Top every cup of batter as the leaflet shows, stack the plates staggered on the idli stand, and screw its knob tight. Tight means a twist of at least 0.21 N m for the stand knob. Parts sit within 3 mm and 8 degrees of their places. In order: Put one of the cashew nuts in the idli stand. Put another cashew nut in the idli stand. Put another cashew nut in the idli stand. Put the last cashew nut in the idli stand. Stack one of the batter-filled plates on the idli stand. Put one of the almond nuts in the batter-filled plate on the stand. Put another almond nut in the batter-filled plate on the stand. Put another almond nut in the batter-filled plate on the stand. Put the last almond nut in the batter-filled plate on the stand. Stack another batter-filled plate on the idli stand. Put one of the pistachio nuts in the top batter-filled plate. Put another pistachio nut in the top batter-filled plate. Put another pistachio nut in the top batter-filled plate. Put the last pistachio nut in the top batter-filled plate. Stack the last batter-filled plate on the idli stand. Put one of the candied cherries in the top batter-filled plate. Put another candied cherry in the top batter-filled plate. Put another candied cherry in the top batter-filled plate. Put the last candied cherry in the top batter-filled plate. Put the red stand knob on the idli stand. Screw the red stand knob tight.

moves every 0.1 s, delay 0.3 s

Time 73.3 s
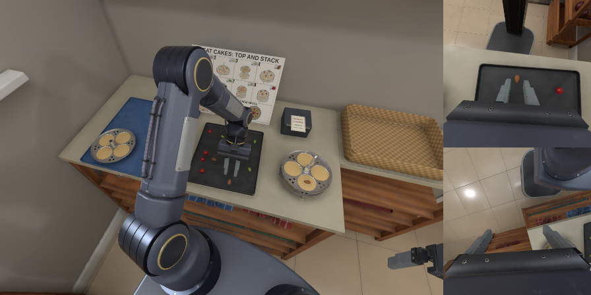C554 R601617254500600500411500546110e562533191 L509669342489588455403500524026e482554335 E527554

hold
hold
L501500499
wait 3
L498504496
L498510493
L497516489
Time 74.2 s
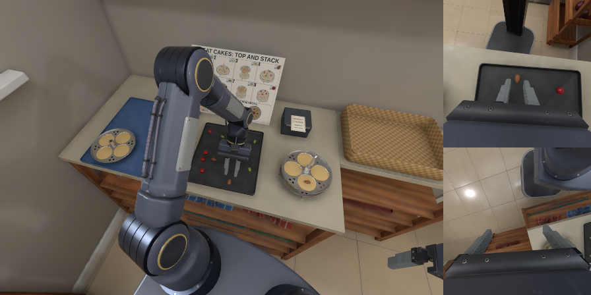C554 R601617254500600500411500546110e562533191 L509669342489588455403500524026e483555335 E527554

L497518488
L497516491
L498511495
L499506498
hold
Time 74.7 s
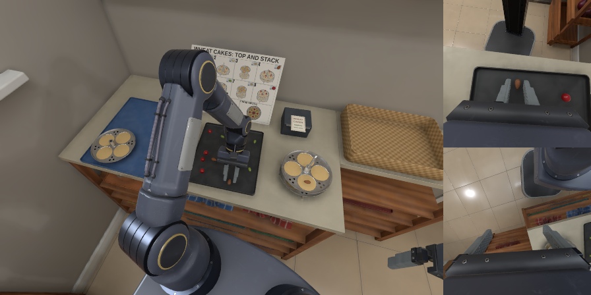C554 R601617254500600500411500546110e562533191 L508676338489588455403500524026e484557337 E527554

L500500499500499500500
L500499499500499500485
L499499500500500500500
L499499500
hold
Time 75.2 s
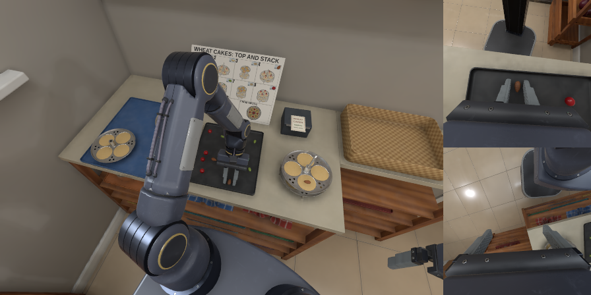C554 R601617254500600500411500546110e562533191 L508679337489588455403500524026e485559338 E527554

hold
L500500499500500500497
hold
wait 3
L502494500
L507488501
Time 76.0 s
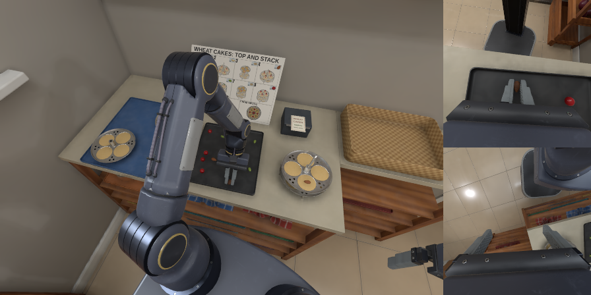C554 R601617254500600500411500546110e562533191 L508678337489588454403500524013e485559338 E527554

L519480503
L532476504500499500500
L545474506500498500500
L554474508500498500500
L560476508500498500500
L560479508
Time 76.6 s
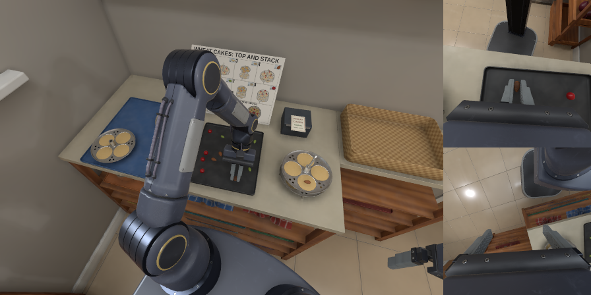C554 R601617254500600500411500546110e563533191 L516671339489588455403500524013e487556335 E527554

L559483508500498500500
L559487507
L552493505
L543499503
L532503502
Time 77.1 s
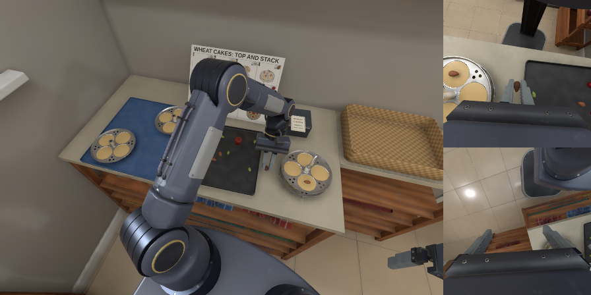C554 R601617254500600500411500546110e562533191 L545660343490588454402499521013e501561332 E527554

L522506501
L513506500
L507505499
L504503499
L502502500500500499500
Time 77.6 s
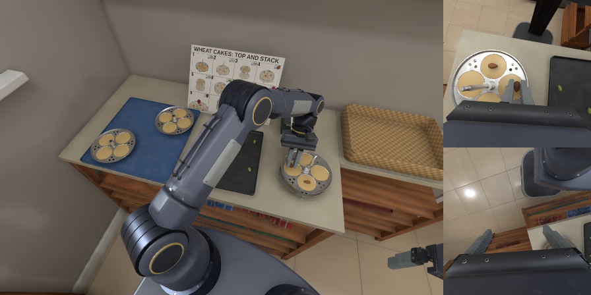C554 R601617254500600500411500546110e562533191 L566660345490588454402499520013e514572332 E527554

hold
hold
L499499499
hold
hold
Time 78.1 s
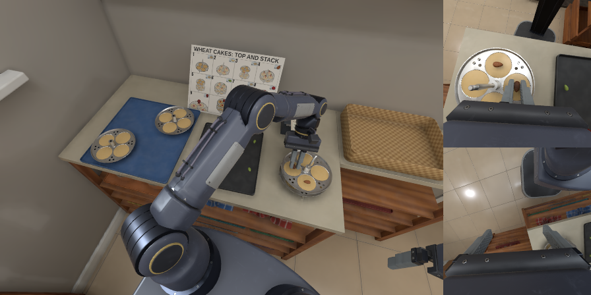C554 R601617254500600500411500546110e562533191 L568662345491588454402500520013e516575332 E527554

hold
hold
L498499500
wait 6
L499503499
L499506500
L499508500500501500500
L499506500500501500510
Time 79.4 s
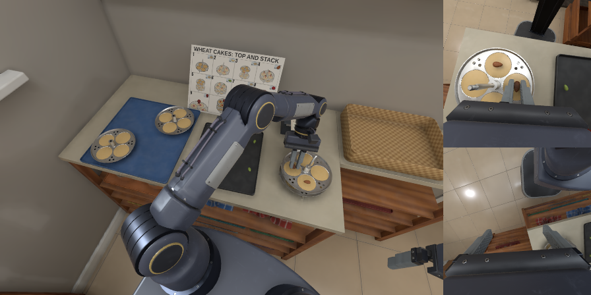C554 R601617254500600500411500546110e562533191 L568661345491588454402500520013e515575332 E527554

L499504500
L499501500
hold
hold
hold
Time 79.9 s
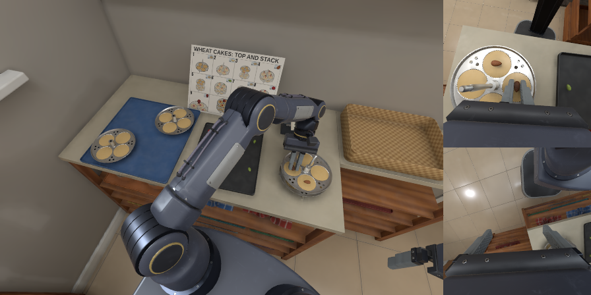C554 R601617254500600500411500546110e562533191 L568665345490588454402500521013e516577332 E527554

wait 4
L498494502
L496490506500500500514
L485488510501501500500
L470491513502502500500
L453494515506505498500
